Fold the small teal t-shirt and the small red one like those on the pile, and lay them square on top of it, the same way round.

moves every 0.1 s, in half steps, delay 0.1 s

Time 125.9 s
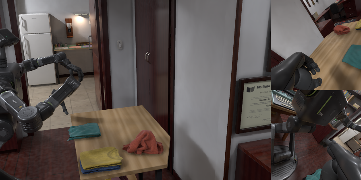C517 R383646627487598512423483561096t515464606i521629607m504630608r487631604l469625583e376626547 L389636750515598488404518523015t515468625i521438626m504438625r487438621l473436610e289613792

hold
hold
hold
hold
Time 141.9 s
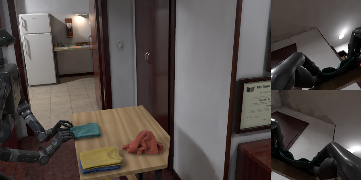C517 R393701664579515560516401504003t516535625i522552626m503553626r487548622l473549609e298685589 L385702694598515488484599496000t516463626i523449626m504447627r487453622l472451609e283681745

R506458501496500520500 L506458501496500520500
R508458501494500519500 L506456501496500520500e466488512
R508456501494500519500 L508454503494500519500
R508454501496500520500 L508456503494500519500
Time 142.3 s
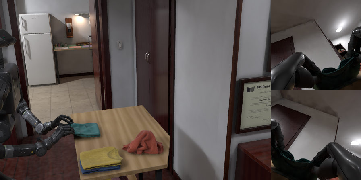C517 R394693664575529559529405508003t515535625i522552626m503553626r487548622l473549609e293683587 L386693695595529487470595492000t516463626i523449626m504447627r487453622l472451609e277678747

R508456501496500520500t505546476 L510456501496500520500
R510454501496500520500 L510454501496500520500
R512454501496500520500 L512454501496500520500
R514454502496500520500t506546475m502486492 L512456503496500520500
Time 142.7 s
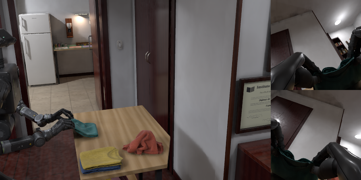C517 R395684664570541558543410512003t515535626i522552626m503553627r487548622l473549609e290682587 L388685695590541486457590488000t515463626i523449626m504447627r487453622l472451609e272678746

R514456504496500520500 L514454504494500519500
R514456504496500520500i496473486 L514454504494500519500
R516456504494500519500 L516454504496500520500t502474490
R518456504494500519500 L518456504496500520500
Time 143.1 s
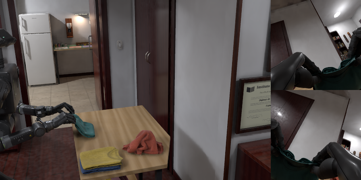C517 R397676665564553556555418515002t515535626i522552626m501552626r487548622l473549609e292684592 L390675696583553484445582485000t515463626i523449626m504447627r487453622l472451609e273679746

R518456504496502520500 L518458502496500520500
R518458502496500520500e534512536 L518460504495500522500
R518460502496500520500e551516524 L518462504495500522500
R520460504493500521500e567516516 L518462502496500520500
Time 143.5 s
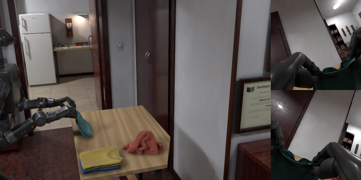C517 R401667666555563554566427518002t515535626i522552626m501552626r487547622l473549609e299686599 L393667697575563482434573482000t515463626i523449626m504447627r487453622l472451609e286676753

R520462504493500521500e577514513 L520464502496500520500
R522462503496500520500e587510511 L522462505495500522500t502472489i496514494m500510495
R522466505496500520500e594508509 L522464505495500522500t502474490i497513495m500509496
R522466505496500520500e600500508 L522464505496500520500
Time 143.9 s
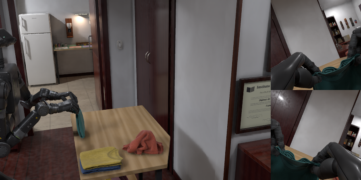C517 R404660667546573551576438521002t515535626i522552626m502552626r487547622l473549609e316689602 L396660698565573479424562479000t514463626i520448626m503448626r487453622l472451609e300673757

R524468505493500521500e604492507 L522466505494500519500
R524468505493500521500e606486507 L524468505494500519500
R524470505496500520500e604480505 L524470505496500520500
R524472505496500520500e600476502 L524472505495500522500i496512495
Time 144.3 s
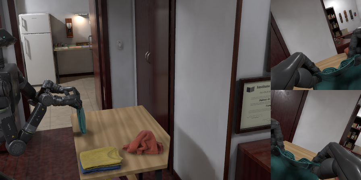C517 R408653668535580548584450523002t515535626i522552626m502552626r487547622l473549609e338686603 L400654699554580476416550477000t515464626i524450626m503448627r487453622l472451609e313669757

R524472505496500520500e597468502 L524472505495500522500
R524474505494500519500e591462499 L524474505496500520500t503472489i497513494
R524478505493500521500e585460496 L524478505496500520500t503474491i499513495
R524478505495500522500e579456496 L524478505496500520500
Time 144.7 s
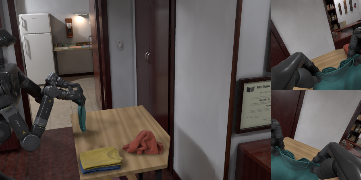C517 R413649669523586545590464524002t515535626i522552626m502552626r487547622l473549609e357679603 L405649700542587473410536475000t514463626i522449626m503448627r487453622l472451609e325664757

R524480505496500520500e573456495 L524480505496500520500
R524482505494500519500e565454494 L524482505496500520500t502474490m502509496
R524484505494500519500e561454493 L524484505494500519500
R524484505496500520500e556452491 L523484507494500517500
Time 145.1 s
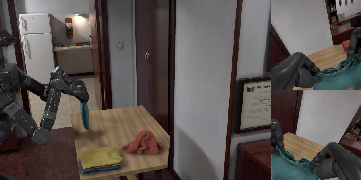C517 R417645671510591541594478525002t515535626i522552626m502552626r487547622l473549609e371669602 L410646701529591469406522475000t515463626i523450626m504448627r487453622l472451609e335659755

R526490505496500520500e550454490 L523488507496500520500
R526490505496500520500e545454491 L523488507496500520500
R524492505496500520500m503487494e539456493 L524492505496500520500
R522492505496500518500e532464502 L522494505496500518500
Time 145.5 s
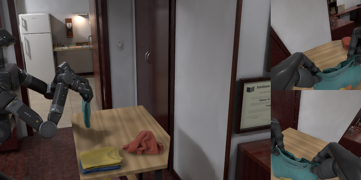C517 R423644672497593538596493526002t514535626i522552626m502552625r487547622l473549609e380660601 L414644702516592465404507474000t515464626i523450626m504448627r487453622l472451609e342654753

R512494503497500512500 L514496504
L502498500500500504500
R498496500
Rm504487493
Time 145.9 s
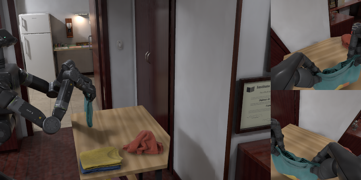C517 R425643672490593536597500526002t514535626i522552626m501551626r487547622l473549609e383657602 L417643703509593464403500474000t515464626i523450626m504448627r487453622l472451609e344652752

hold
hold
hold
R496498500 L496498500
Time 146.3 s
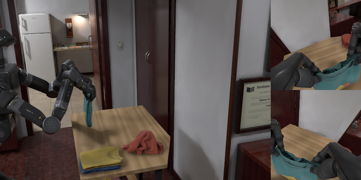C517 R425643672490593536597500526002t514534626i522552626m501551626r487547622l473549609e383657602 L417643703510593464403500474000t515464626i523450626m504448627r487453622l472451609e344652752

hold
hold
hold
hold
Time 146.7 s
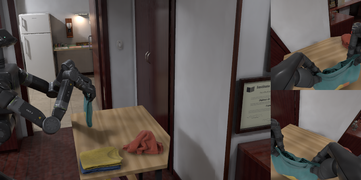C517 R425643672490593536597500526002t514534626i522552626m501551626r487547622l473549609e382657602 L416643703510593464403500474000t515464626i523450626m504448627r487453622l472451609e344652752

hold
hold
hold
hold
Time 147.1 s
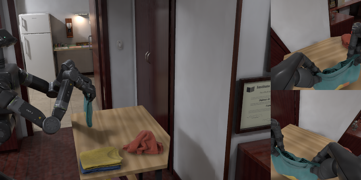C517 R425643672490593536597500526002t514534626i522552626m501551626r487547622l473549609e382657602 L416644703510593464403500474000t515464626i523450626m504448627r487453622l472451609e344652752

hold
B501496500
B502489501
B503480502
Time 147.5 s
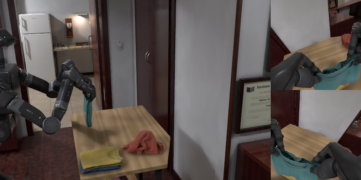C517 R425643672490593536597500526002t514534626i522552626m501551626r487547622l473549609e383657600 L417643703510593464403500474000t515464626i523450626m504448627r487453622l472451609e345652750

B504470502
B506462502
R499498492 B508455503
B509449504
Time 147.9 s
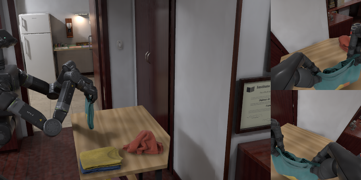C517 R430643659490593536596500527002t514534626i522552626m501551626r487547622l473549609e390657586 L422643690510593464404500473000t515464626i523450626m504448627r487453622l472451609e351652736

B509444504
B510440504
B510437504
B510435504
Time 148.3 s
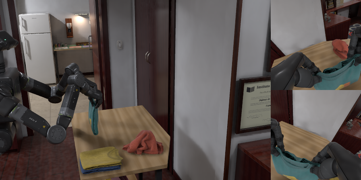C517 R441643638490593536596500528002t514534626i522552626m501551626r487547622l473549609e402657563 L432643669510593464404500472000t515464626i523450626m504448627r487453622l472451609e360652713

B511434504
B511435505
B511436505
B510439504
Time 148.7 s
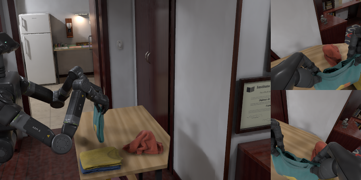C517 R453643613489593536596500529002t514534626i522552626m501551626r487547622l473549609e415657539 L444644643511593464404500471000t515464626i523450626m504448627r487453622l472451609e371652687

B509442504
B508448504
B508455503
B507461502
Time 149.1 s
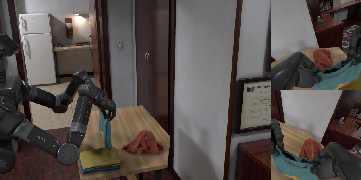C517 R463643592489593536595500530002t514534626i522552626m501551626r487547622l473549609e425657518 L454643622511593465405500470000t515464626i523450626m504448627r487453622l472451609e380652667

B505470502
B503477502
B502486501
hold
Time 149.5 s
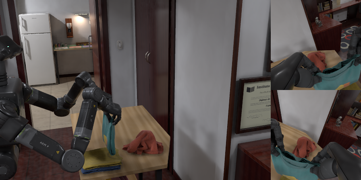C517 R469643582488593535595500531002t514534626i522552626m501551626r487547622l473549609e430657509 L459644612511593465405500469000t515464626i523450626m504448627r487453622l472451609e384652658

hold
hold
hold
hold
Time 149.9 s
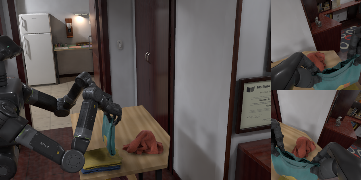C517 R469643582489593535595500531002t514534626i522552626m501551626r487547622l473549609e430657509 L459644613511593464405500469000t515464626i523450626m504448627r487453622l472451609e384652657

hold
hold
hold
hold
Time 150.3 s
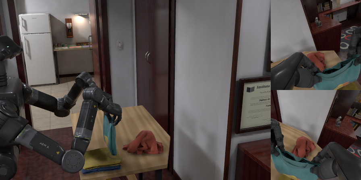C517 R469643582489593535595500531002t514534626i522552626m501551626r487547622l473549609e430657509 L459643612511593465405500469000t515464626i523450626m504448627r487453622l472451609e384652657

hold
hold
hold
hold
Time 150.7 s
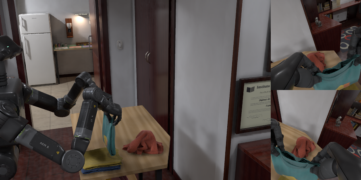C517 R469643582489593535595500531002t514534626i522552626m501551626r487547622l473549609e430657509 L459643612511593465405500469000t515464626i523450626m504448627r487453622l472451609e384652657

hold
hold
hold
hold
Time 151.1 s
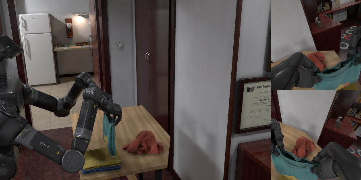C517 R469643582489593535595500531002t514534626i522552626m501551626r487547622l473549609e430657509 L459643612511593465405500469000t515464626i523450626m504448627r487453622l472451609e384652657

hold
hold
hold
R479500491 L481498492
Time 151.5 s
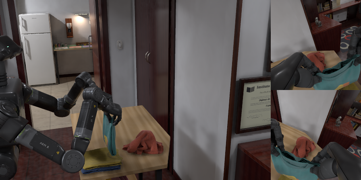C517 R469643582489593535595500531002t514534626i522552626m501551626r487547622l473549609e430657509 L459643612511593465405500469000t515464626i523450626m504448627r487453622l472451609e384652657

R462500485500502500500 L463500485500502500500
R452500482500504500500e493510477 L456500483500504500500
R452500482500504500500e500500466 L454500482500504500500
R452502480e503494458 L456500483500504500500
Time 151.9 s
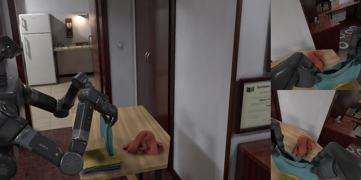C517 R461643579490593536596499529002t514534626i522552626m501551626r487547622l473549609e429659505 L452644609511593464404500471000t515464626i523450626m504448627r487453622l472451609e381655658

R454502482500502502500e503492458 L458500483
R454502482500502502500e505488460 L458500483500504500500e486500514
R456502483500504500500e505488462 L458502485e484490528
R456502485e506486465 L457502487500504500500e486482533
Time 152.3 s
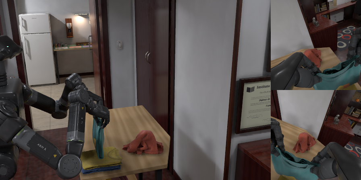C517 R452644575490593536596500527002t514534626i522552626m501551626r487547622l473549609e430657496 L444645606511593464404500473000t515464626i523450626m504448627r487453622l472451609e378655661

R459502487e506482466 L461502487e486482531
R461502487500500502500e508480469 L463502487e488490519
R465504490e508480471 L465504488e489498511
R467506490e508480471 L467506490e488494515
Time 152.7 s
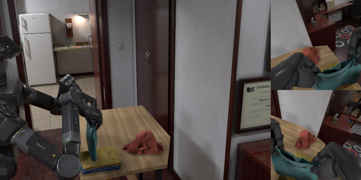C517 R444645572491593536597500526002t514534626i522552626m501551626r487547622l473549609e431653489 L436645603510593464403501474000t515464626i523450626m504448627r487453622l472451609e376653665

R469506492e507478473 L469506492e487486521
R471506492e505482478 L470506494e488490517
R473506493e502488484 L473506493
R477506493e502492486 L477508493
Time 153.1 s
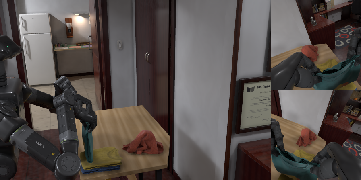C517 R438647571490593536597500526002t514534626i522552626m501551626r487547622l473549609e432650485 L430647601510593464403501474000t515464626i523450626m504448627r487453622l472451609e373651668

R480508496e501492488 L480508496
R484510496e497498490 L484510496
R490510499e495502493 L488510497
R492510499 L492510497
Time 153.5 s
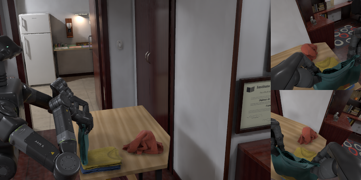C517 R434649570490593536597500526002t514534626i522552626m501551626r487547622l473549609e432649482 L426649600510593464403500474000t515464626i523450626m504448627r487453622l472451609e371653669

R494510499 L496510500
R496512498 L496512500
R496512498 L496510500
hold
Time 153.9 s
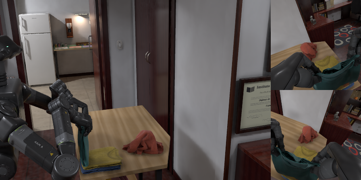C517 R433652570490593536597500526002t514534626i522552626m501551626r487547622l473549609e430651481 L425652600510593464403500474000t515464626i523450626m504448627r487453622l472451609e369654669

L498500500
hold
hold
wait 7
R500504500 L500504500
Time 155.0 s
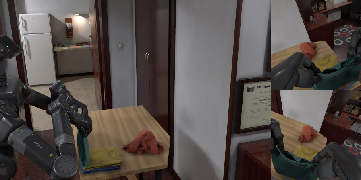C517 R433652569490593536597500526002t514534626i522552626m501551626r487547622l473549609e430651481 L425652600510593464403500474000t515464626i523450626m504448627r487453622l472451609e368654669

R500510500 L502510500
R502512500500500502500 L502514500500500502500
R506512501500500504500 L506512501500500504500
R516510504499500506500 L516508504497500506500
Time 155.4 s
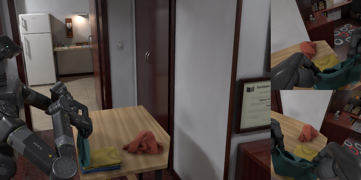C517 R434655570489593536597501526002t514534626i522552626m501551626r487547622l473549609e429652480 L426655600509593464403499474000t515464626i523450626m504448627r487453622l472451609e367655669

R525508507497502508500 L526508505497500508500
R531508508497502510500 L531508508497500510500
R533508508497500512500 L533506510497500512500
R535508508496500514500 L533506510496500514500
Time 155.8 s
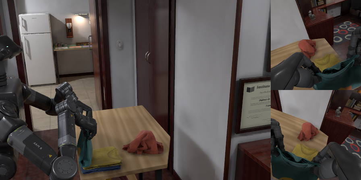C517 R440657571483592534596508525002t514534626i522552626m501551626r487547622l473549609e429651481 L432657602502592462404492474000t515464626i523450626m504448627r487453622l472451609e369655668

R533508508496500514500 L533508508496500514500
R533510508498500514500 L533512508497500512500
R531512508499500512500 L533512508497500512500
R531514508497500512500 L531514508499500512500
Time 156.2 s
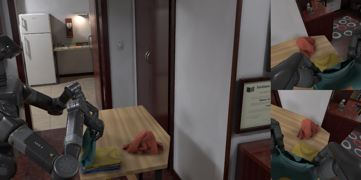C517 R447660573474591532595519525002t514534626i522552626m501551626r487547622l473549609e431651483 L439660604493591459405482475000t515464626i523450626m504448627r487453622l472451609e373654666

R531514508497500512500 L529514508499500512500
R529516508496500514500 L529516508496500514500
R527518507497500512500 L527518507496500514500
R527520507497500512500 L527520507497500512500
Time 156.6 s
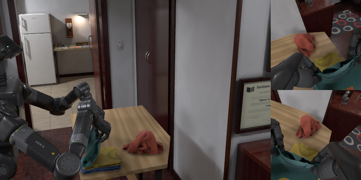C517 R453663575465589529593528525002t514534626i522552626m501551625r487547622l473549609e432651486 L445663605484589457407472476000t515464626i523450626m504448627r487453622l472451609e377653664

R528520505497500512500 L527520507497500512500
R526520505496500514500 L525520507497498512500
R525522507497500512500 L526522505499498512500
R523524507499502512500 L524524505499500512500
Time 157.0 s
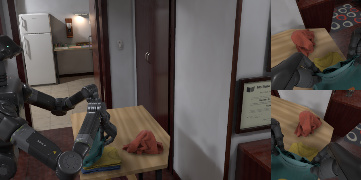C517 R459668576457586527590537524002t514534626i522552626m501551625r487547622l473549609e433650489 L450668607476586455410463476000t515464626i523450626m504448627r487453622l472451609e380653661

R522522505499502512500 L522522505497500512500
R512514501 L512512503
L504504502500500502500
hold
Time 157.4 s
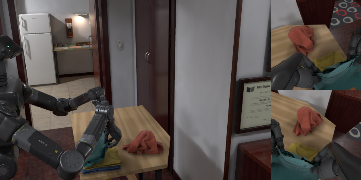C517 R462672577452584527587542523002t514534626i522551626m501551625r487547622l473549609e433651491 L454672608471584453413457477000t515464626i523450626m504448627r487453622l472451609e382652660

hold
R498498500
L498498500
hold
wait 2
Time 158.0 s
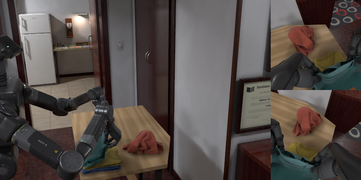C517 R462672577453584527588542523002t514534626i522551626m501551625r487547622l473549609e433651491 L454672608472584454413457477000t515464626i523450626m504448627r487453622l472451609e382652660

R508510503497500506500 L508510503499500506500
R518522504497500512500 L516522504497500510500
R522528505496500514500 L520528504497500512500
R520528504496500514500 L520530504496500514500
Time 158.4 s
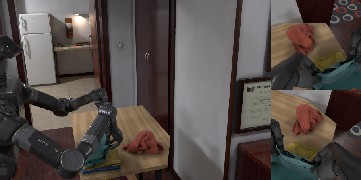C517 R464676578447581525585548522002t514535626i522551626m501551625r487547622l473549609e434651494 L456676608467581452415452478000t515464626i523450626m504448627r487453622l472451609e384652658

R516528504497500512500 L518528504496500514500
R516530504497500512500 L516528504497500512500
R514532504496500514500 L514530504497500512500
R514532504498500514500 L514532504499500512500
